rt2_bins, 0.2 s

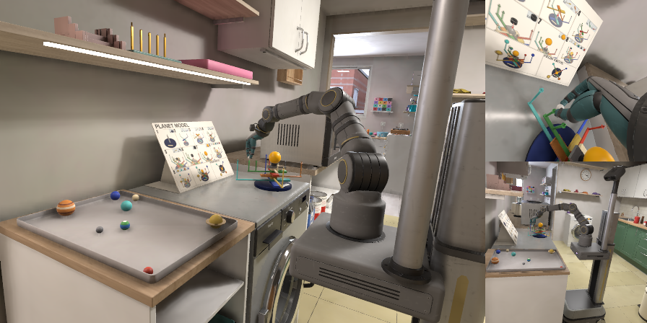R 557 -332 138, 5 9 -99, 83 -56 0, 3, tips 13 29 105, 13 50 105, 5 38 54. Base. Camera -19 801 348, 47 -87 -18, -87 -48 5

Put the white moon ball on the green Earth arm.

0 128 128 125 128 127 128 255 128 128 128 128 128 128 128 128 128 128 128 128
